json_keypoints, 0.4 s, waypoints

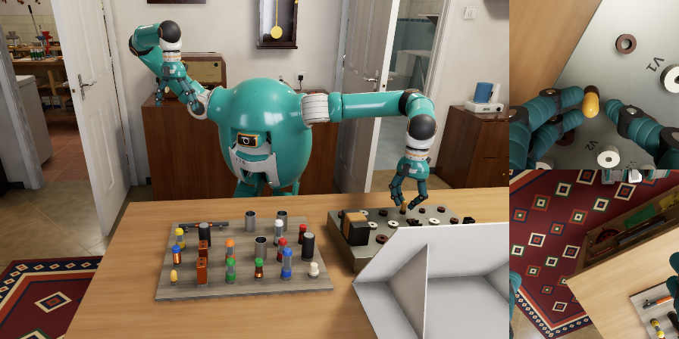R 301 -218 314, 0 0 -100, 0 100 0, 126, tips 0 -75 146, 12 74 147, -12 74 147. L 331 563 90, 0 0 -100, 57 82 0, 17, tips 0 18 146, 12 -17 147, -12 -16 147. Base. Camera 1334 443 610, -86 -31 -41, -34 94 0
{"right": {"points": [300.9, -218.5, 434.3, 301.0, -291.5, 314.3, 301.1, -145.4, 314.3], "thumb": [0.0, -74.9, 145.6], "index": [11.5, 73.6, 146.7], "middle": [-11.5, 73.6, 146.7]}, "left": {"points": [331.3, 562.9, 210.1, 341.7, 577.8, 90.1, 320.3, 547.3, 90.2], "thumb": [0.0, 17.6, 145.5], "index": [11.5, -17.2, 146.7], "middle": [-11.5, -16.5, 146.9]}, "base": [0.0, 0.0, 0.000]}

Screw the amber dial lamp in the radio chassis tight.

{"left": {"points": [328.6, 562.8, 209.6, 323.7, 581.1, 89.6, 332.5, 544.8, 89.5], "thumb": [0.0, 17.7, 145.5], "middle": [-11.5, -16.9, 147.0]}}
